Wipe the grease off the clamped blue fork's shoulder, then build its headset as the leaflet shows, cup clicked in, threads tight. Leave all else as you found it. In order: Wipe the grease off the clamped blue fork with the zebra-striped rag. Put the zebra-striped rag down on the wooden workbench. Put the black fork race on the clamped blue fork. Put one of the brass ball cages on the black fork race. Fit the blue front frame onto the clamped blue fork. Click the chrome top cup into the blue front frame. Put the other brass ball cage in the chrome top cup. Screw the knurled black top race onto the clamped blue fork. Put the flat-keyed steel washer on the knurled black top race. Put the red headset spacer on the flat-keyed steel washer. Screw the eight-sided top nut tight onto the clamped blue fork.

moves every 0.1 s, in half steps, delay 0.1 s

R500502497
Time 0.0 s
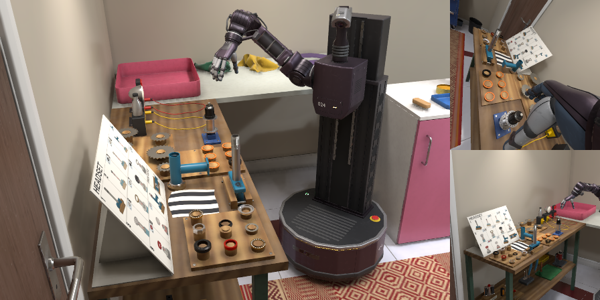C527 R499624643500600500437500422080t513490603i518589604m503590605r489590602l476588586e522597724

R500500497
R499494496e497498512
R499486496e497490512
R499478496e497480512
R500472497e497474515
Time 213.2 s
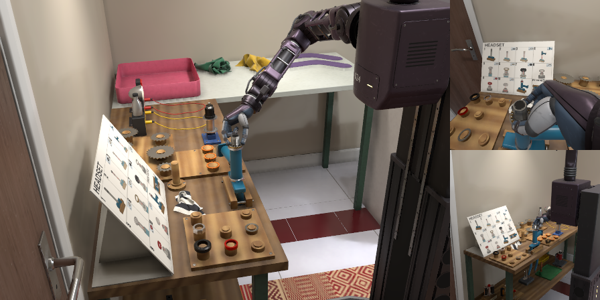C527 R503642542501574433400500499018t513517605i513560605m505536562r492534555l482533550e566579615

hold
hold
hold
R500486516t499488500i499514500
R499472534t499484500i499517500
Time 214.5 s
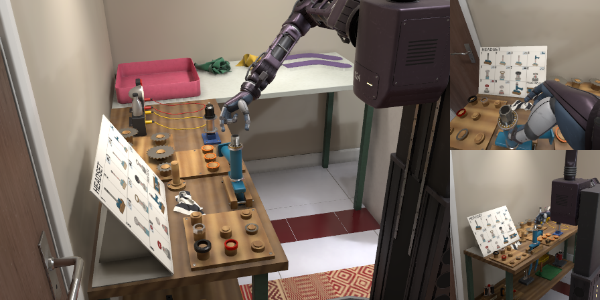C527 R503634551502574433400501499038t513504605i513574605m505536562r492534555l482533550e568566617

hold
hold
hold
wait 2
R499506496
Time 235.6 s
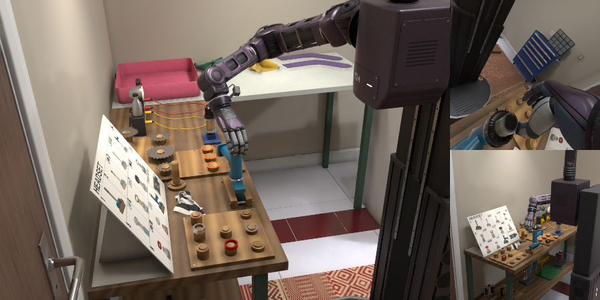C527 R503641531502600497551496414042t509517603i518572605m503572605r489572602l477574592e535584596

R514502540t507489501
R505502535t510494501
R498502520t508499501
R498502507t503504501
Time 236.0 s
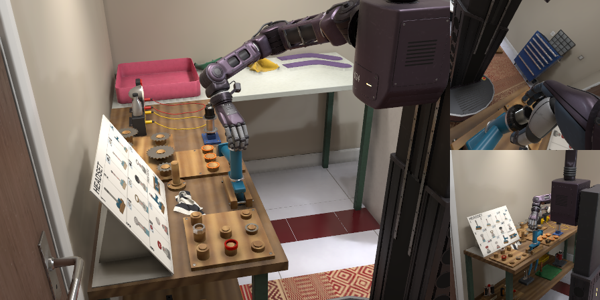C527 R504641540501600497551496414057t509502604i518572605m503572605r489572602l477574592e538583600

hold
Rt500504500
hold
hold
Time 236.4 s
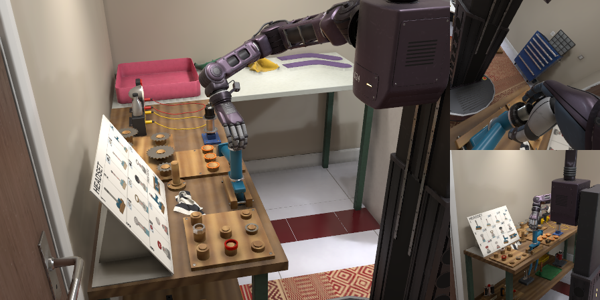C527 R504641541502600497551496414053t513506605i518572605m503572605r489572602l477574592e539583600

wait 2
Rt500505500i500494500m500495500r500495500l500495500
hold
Rt500505500i500495500m500495500r500495500
Rt500504500i500495500m500495500r500495500l500496500
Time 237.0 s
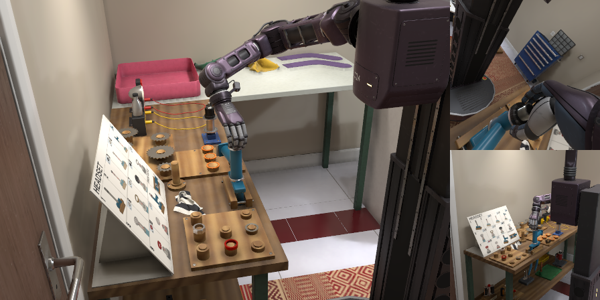C527 R504641541502600497551496414044t513511604i518567605m503568605r489568602l477569592e539583600

Rt500504500i500495500m500495500r500495500l500496500
Rt500504500i500495500m500495500r500495500l500496500
Rt500501500i499500500m501500500r500495500l500494500
Rt501515498i499493499m500497499
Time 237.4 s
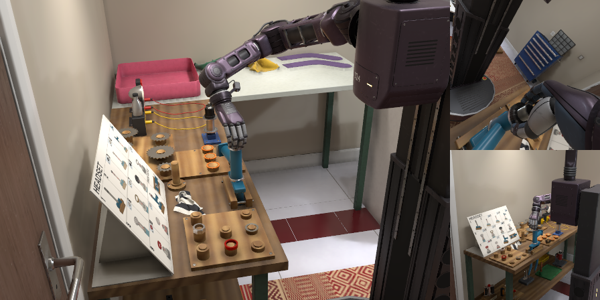C527 R504641541502600497551496414038t513513604i518564605m503564605r489563602l477565592e539583600

Rt502529492i499486497m500493498
Rt503537486i500480495m500489497
Rt503535487
Rt503536486i499477493m501486496r500497500l500498500
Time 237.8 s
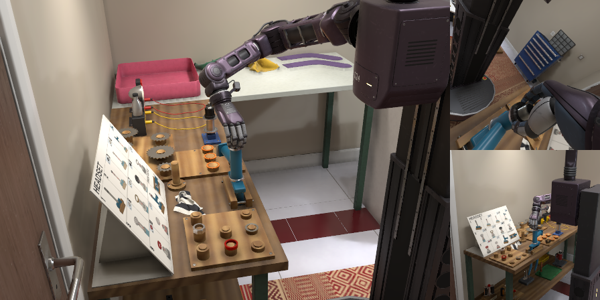C527 R504641541502600497551496414034t513517604i519563605m503564605r489559602l477561592e539583600

hold
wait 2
R502502496500516500500
R502502496500534500500
R502502496500544500500e526480526
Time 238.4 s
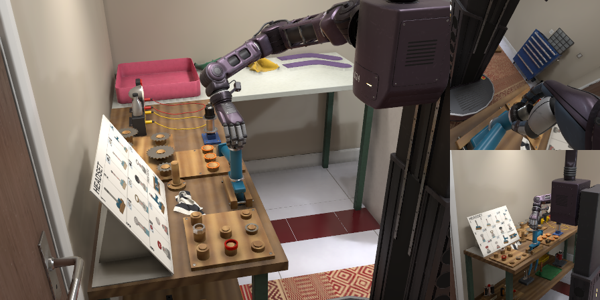C527 R504641541501600497546497411034t513516604i518563605m503564605r489557602l476559592e539582601

R502502496500546500500
R502502496500546500500i499478494r501495499
R502502496500546500500
R500502497500544500500
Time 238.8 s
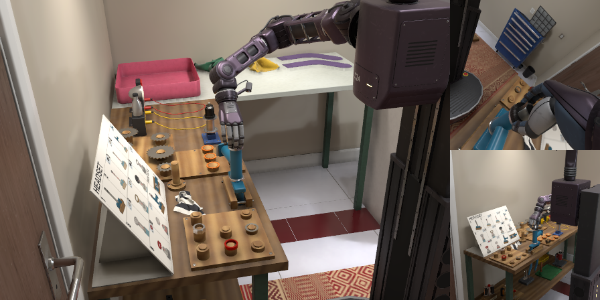C527 R504641541501600497521497402034t512516605i518562605m503564605r489556602l476559592e544579605

R500502497500544500500t504537485r500499500
R500502497498544501500
R500502497498546501500
R500502497500546500500
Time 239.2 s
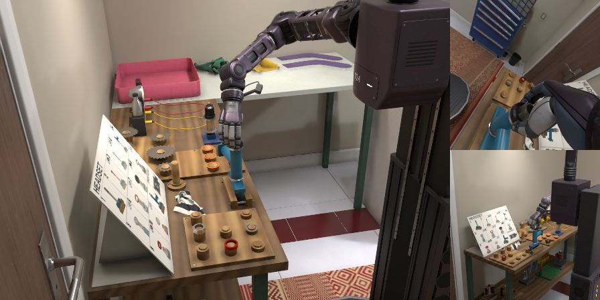C527 R504641541499600496488496401034t512516605i518562605m503564605r489556602l476559592e548577608

R499502496500546500500
R499502496500544500500
R499502496500544500500
R499502496500546500500
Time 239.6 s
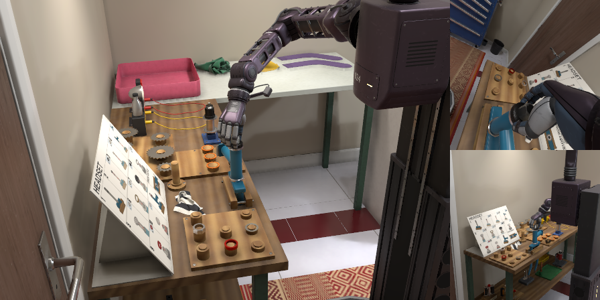C527 R504641541498600497463496407034t512516604i518562605m504564605r489556603l476559592e552575611

R500502497500546500500
R499502498500546500500t507537485r500498499
R499502498500546500500
R499502498500546500500
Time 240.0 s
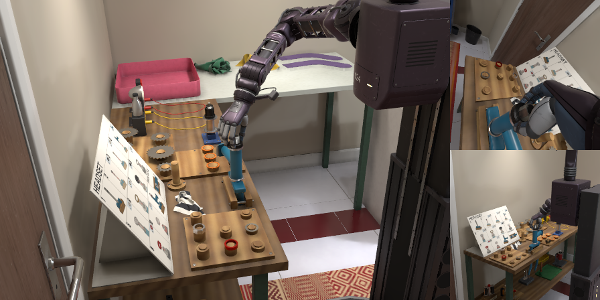C527 R504641540497600498435497424034t509516604i519562605m504564605r489557602l476559592e554575611

R499502498500546500500t510537485r501496499
R497502500500546500500
R497502500500546500500
R499502498500538500500
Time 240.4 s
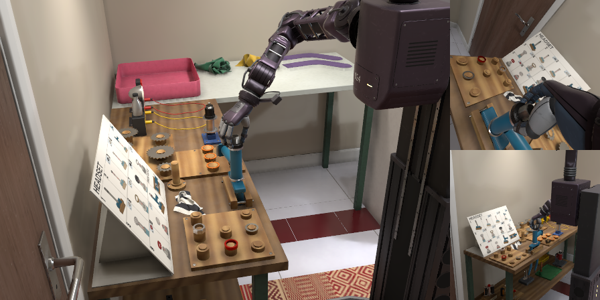C527 R504641540497600498416497446034t509516604i519562605m504565605r489556602l476559592e554577611

R499502498500526500500t511537485r500497499
R499502498500520500500
R500502500500518500500t512537484
R500502500500516500500
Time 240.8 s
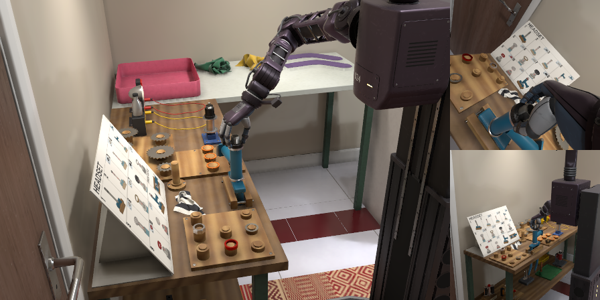C527 R504641540496600499408496460034t509516604i519562605m504565606r489556602l476559592e553580610

R498502501500516500500t513537484m499485495
R502502499500498500500
hold
hold
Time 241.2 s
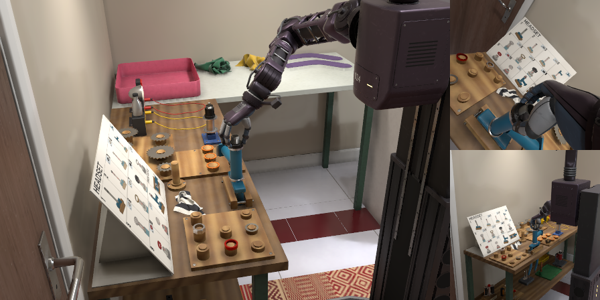C527 R504641540496600499407496463034t512517604i519562605m504565606r489556602l476559592e553581609

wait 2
Rt507525492i498486496m500490497r500498500
Rt502506499i499497499m500497499r500499500
Rt500498500i500501500m500501500r500502500l500502500
Rt500497500i500503500m500503500r500504500l500504500
Rt501492499i500506500m500506500r500509500l500509500
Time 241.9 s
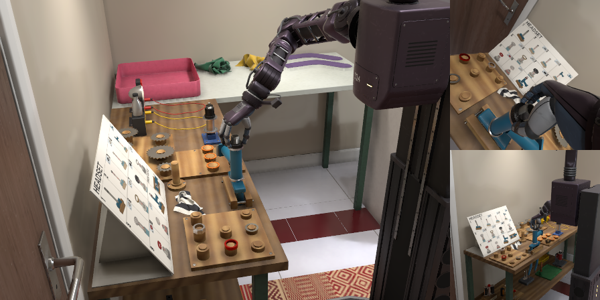C527 R504641540496600499408496462037t512515604i519563605m504566606r489556602l476559592e553581610

Rt501488500i499512500m500512500r500517500l500513500
Rt500492500i499509500m500507500r501513500
Rt499498501i499502500m500500499r501507500
R500494497t499502500
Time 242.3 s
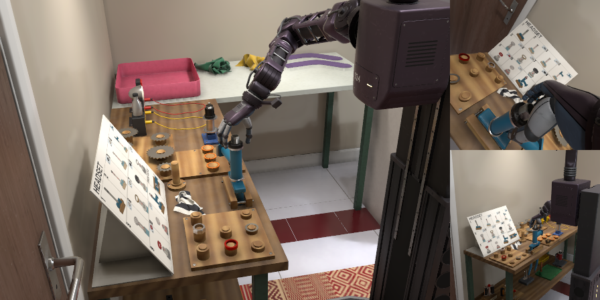C527 R504641540496600499407496463058t513505604i518574606m504576606r489572602l476573592e553581610

R500474497m500497500
R499454498
R500446497
R502454499
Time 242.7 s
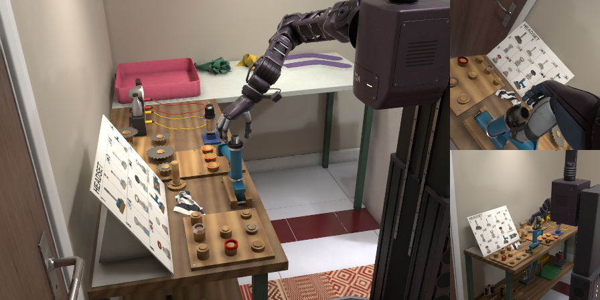C527 R504635540496600499407496463053t512507604i518572606m504572605r490572602l476574592e553579610

R500474497
hold
R500500497
hold
hold
